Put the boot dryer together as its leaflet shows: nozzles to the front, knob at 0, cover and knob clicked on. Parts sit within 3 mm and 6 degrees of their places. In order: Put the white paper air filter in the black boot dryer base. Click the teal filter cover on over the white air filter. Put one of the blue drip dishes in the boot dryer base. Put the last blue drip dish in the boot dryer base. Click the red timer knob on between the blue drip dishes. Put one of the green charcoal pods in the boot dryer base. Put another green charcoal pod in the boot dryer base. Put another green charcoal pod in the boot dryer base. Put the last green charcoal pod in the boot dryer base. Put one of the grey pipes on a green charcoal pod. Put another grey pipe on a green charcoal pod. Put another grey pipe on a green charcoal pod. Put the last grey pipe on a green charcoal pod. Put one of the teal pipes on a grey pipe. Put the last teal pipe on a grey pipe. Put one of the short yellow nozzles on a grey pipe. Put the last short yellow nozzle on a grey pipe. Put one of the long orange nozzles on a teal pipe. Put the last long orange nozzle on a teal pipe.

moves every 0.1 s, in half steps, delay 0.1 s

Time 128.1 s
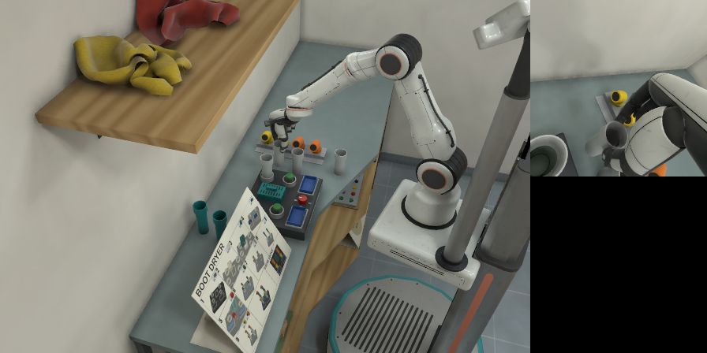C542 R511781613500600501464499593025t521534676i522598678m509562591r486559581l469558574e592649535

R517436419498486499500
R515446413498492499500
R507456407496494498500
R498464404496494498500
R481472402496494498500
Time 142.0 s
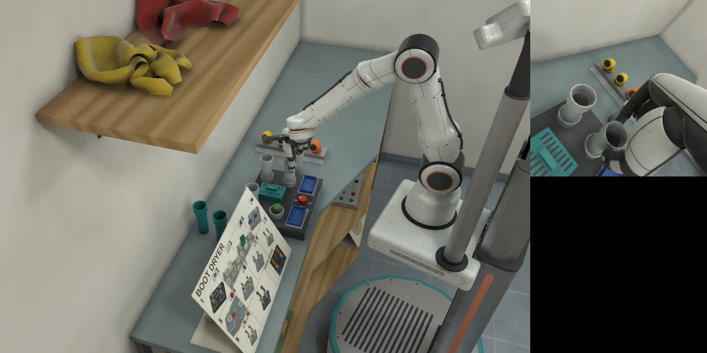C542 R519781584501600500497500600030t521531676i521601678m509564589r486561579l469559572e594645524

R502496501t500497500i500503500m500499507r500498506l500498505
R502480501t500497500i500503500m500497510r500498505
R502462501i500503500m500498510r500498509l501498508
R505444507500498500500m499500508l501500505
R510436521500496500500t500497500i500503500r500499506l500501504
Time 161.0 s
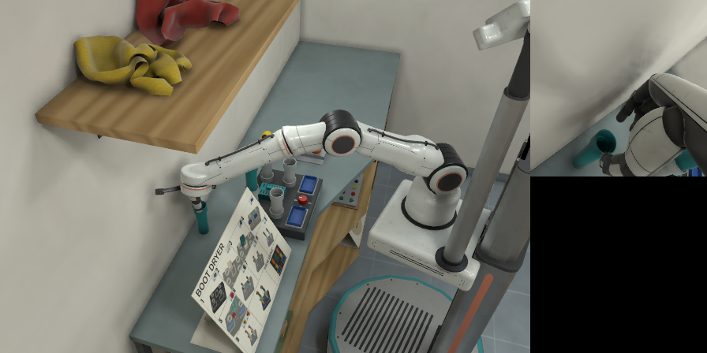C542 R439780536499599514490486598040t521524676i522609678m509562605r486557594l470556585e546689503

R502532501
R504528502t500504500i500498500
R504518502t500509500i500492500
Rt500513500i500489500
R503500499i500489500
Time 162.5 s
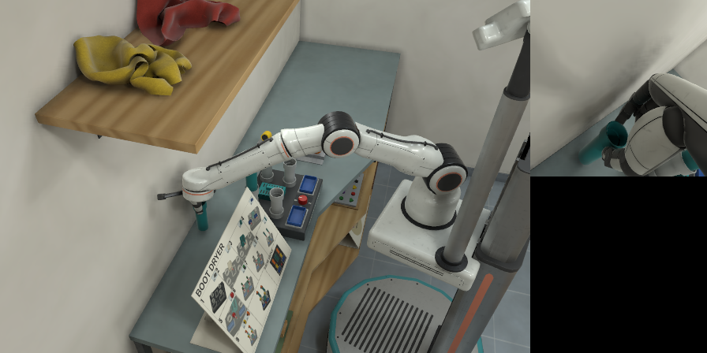C542 R440779537499599514486485598024t522535676i522599677m509562593r486558583l470558575e548686504

R530402525500488500500
R538406535500488500500m500502498r499502498l500501498
R550414546500488500500
R558422553500488500500
R566430559500490500500m500500499r500502499
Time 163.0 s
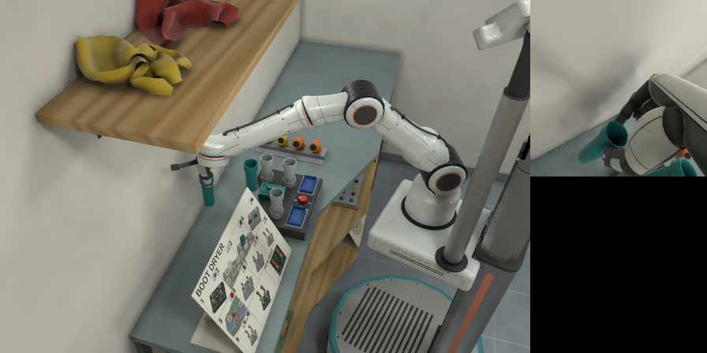C542 R448758545497599514476485596025t522535676i522599677m509564590r486560580l469560572e560668508

R569440563500490500500
R572450566501488498500
R574454570501488498500
R576460571500488500500
R578462572500488500500
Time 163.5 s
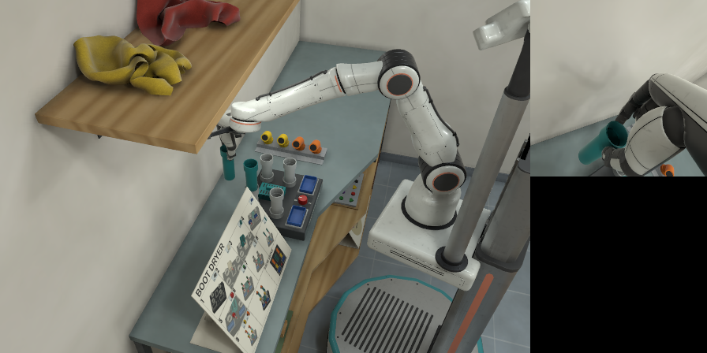C542 R469743565495599514464485592025t522535676i522599677m509564589r486561579l469560572e586648516

R577466569500490500500
R578466572501490498500
R578470572501488498500
R576480571500488500500
R570506565500490500500
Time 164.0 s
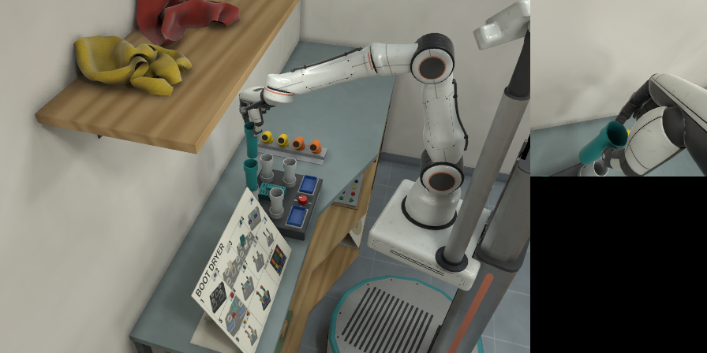C542 R489736584494599513453486587025t522535676i522599677m509564589r486561579l469560572e605641518

R558530553500490500500
R535542532500492500500
R518538514503496499500
R505522503503498499500
hold
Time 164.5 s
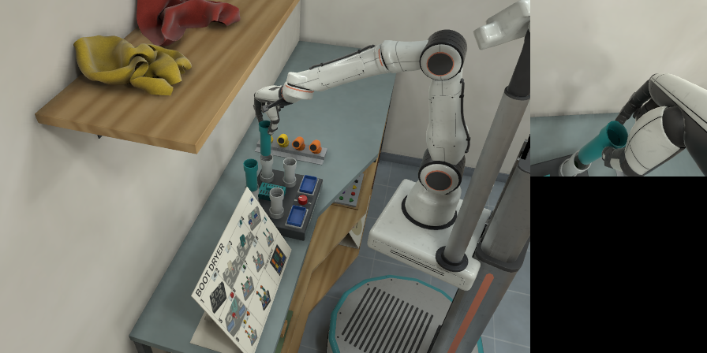C542 R497744591493599512447486584025t521535676i522599677m509564589r486561579l469560572e608641520

hold
hold
R503506499500502500500
R504514497498502499500
R504518497
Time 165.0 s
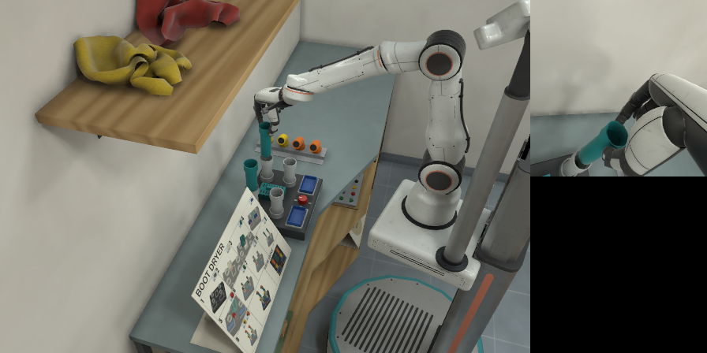C542 R497746591494599512448487585025t522535676i522599677m509564589r486561579l469560572e607641520

R503516499
R503520499
R503522499
R502522501
R502520501
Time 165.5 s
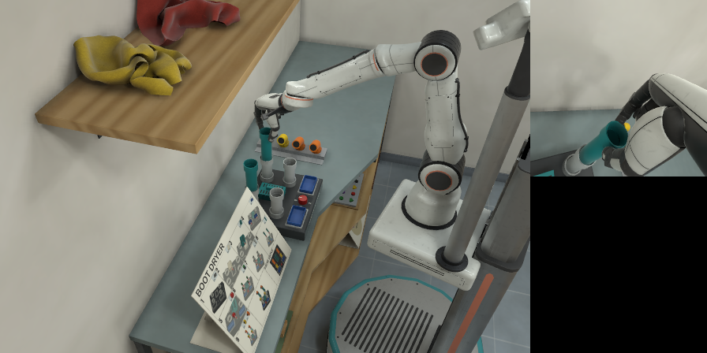C542 R497752591494599512448487585025t522535676i522599677m509564589r486561579l469560572e605642521

R502512501
hold
hold
Rt500514497i502487498
Rt500505499i501496499
Rt500499500i500501500
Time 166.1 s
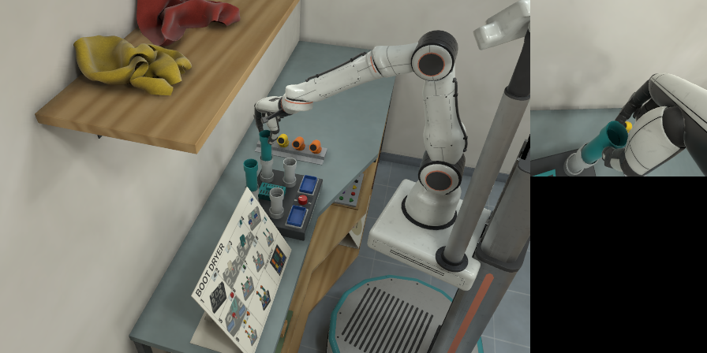C542 R497754591494599512448487585026t521535676i522599678m509564589r486561579l469560572e604642521

Rt500499500
Rt500498500i499501500
Rt500498500i500502500
Rt500497500i500503500
Rt500498500i500501500
R504496500t500496500i500502500m500498507r500499502l500499502
R503480499t500496500i500502500m500497510r500497509l501497507
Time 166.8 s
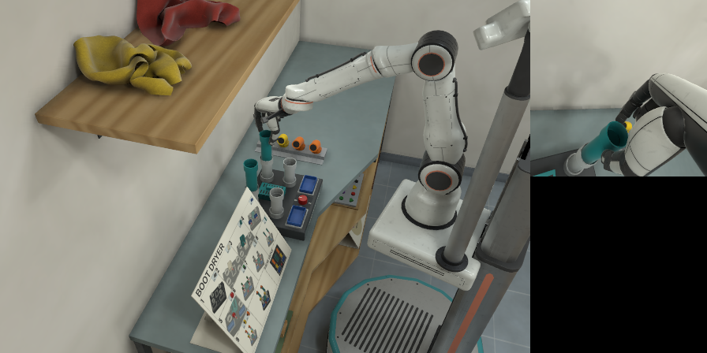C542 R497754591494599512448487585032t521529676i521604678m509563591r486561580l469559573e604642521

R502460501i500503500m500498510r500498506l501498505
R502442510497494496500m500500508l501498507
R501438525495488493500t500504500i500498500m499501507r500499508l501498507
R501462555493484492500t500505500i500496500
R503494582493480492500t500505500
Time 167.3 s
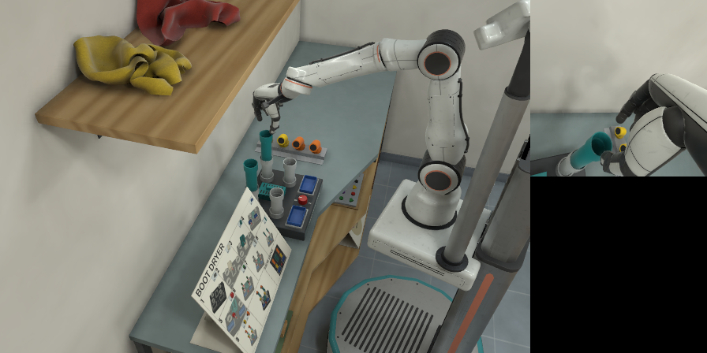C542 R498741597497600509442491581032t521530676i521604678m509561605r486557593l470555584e607641522

R502522598491478491500i500497500
R501538599493478492500i500499500r500500499
R502548598493478492500t501507499i501493499m500500497r500500497l500501498
R503548594493478492500t501500500i500498500m500501500r500499500l500501500
R503548594493478492500t501505500i500496500m500501500r499500500l500500499
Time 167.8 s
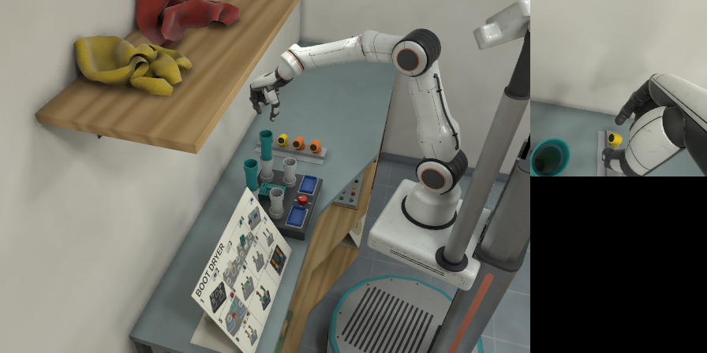C542 R498751621506600500426505567023t522536676i522599677m509562603r486557592l470556584e594649539

R503550594495478493500t500497501i499502501m500500502r500500502l500500501
R502550591494480495500t500502500i500498500m500500501r500501500
R503552589493480492500t499496500i499501500m500500501r500500501
R503560587493478492500
R501568577493478492500
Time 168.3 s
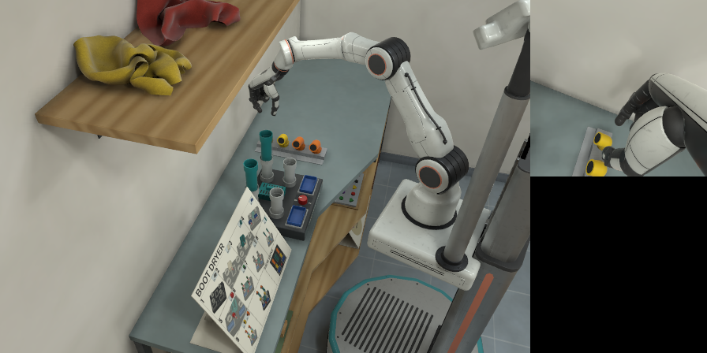C542 R498765646516599494414516549027t521533676i522601678m509562605r486557594l469556585e583668561

R502576562495480493500
R500576543495482493500
R501564525496486495500
R502546510498490499500
R502522501500496500500
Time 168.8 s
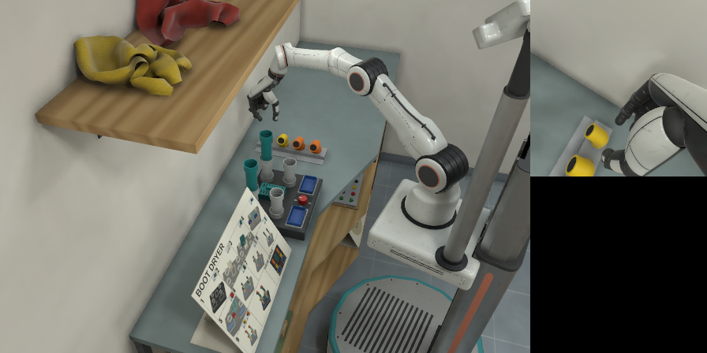C542 R498782656523597492409524535028t521532676i521601678m509562605r486557594l469556585e577687574

hold
hold
hold
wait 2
R500498496
hold
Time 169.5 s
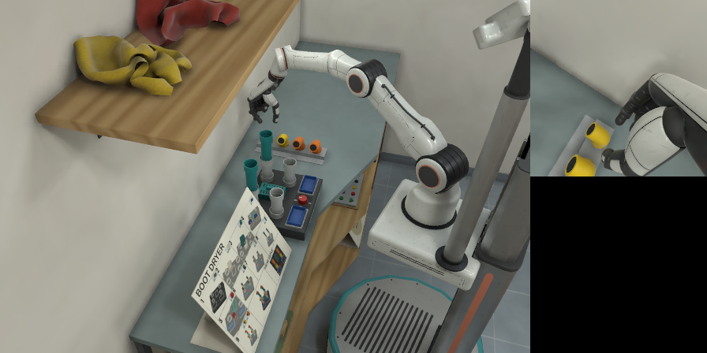C542 R498784656523597492409524534028t521532676i521601678m509562605r486557594l469556585e576689575

hold
hold
R501516498500498500500
R499532497
R497542496500498500500
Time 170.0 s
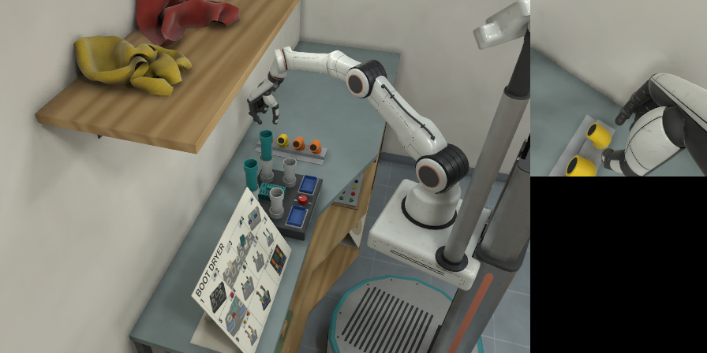C542 R498787656523597492409525533028t521532676i521601678m509562605r486557594l469556585e576691575

R499540497
R501540498
R501540498
R501534498
R501528498t500503500i500498500
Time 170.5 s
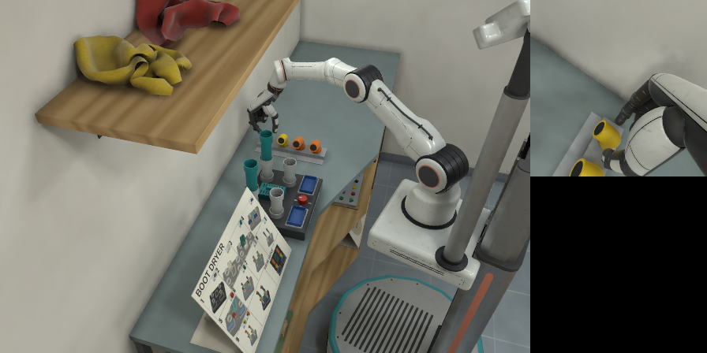C542 R497798656523597492409525532028t521532676i521601678m509562605r486557594l469556585e574696577

R503516499t500508500i500492500
R503506499t500512500i500489500
R501500498t500502500i500496500
R501500498t501505499i501494499m500500499r500500498l501500499
Rt502515495i502485495m500500496r500500496l501501496
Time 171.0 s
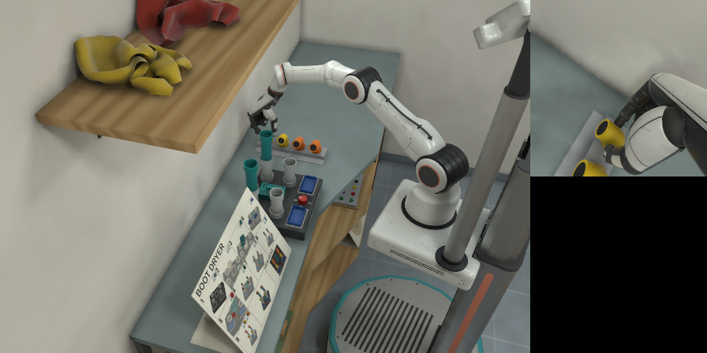C542 R497801656523597492409524533017t521539676i522594678m509562605r486557593l469556584e574697577

Rt502526492i503476492m500500495r500500496
Rt502526492i503476492m500500495r500500496l501501496
Ri504475492m500500496r500500496l501501497
R501496498m500500496r500501496l501501497
R501482498m500500496r500501496l500501497
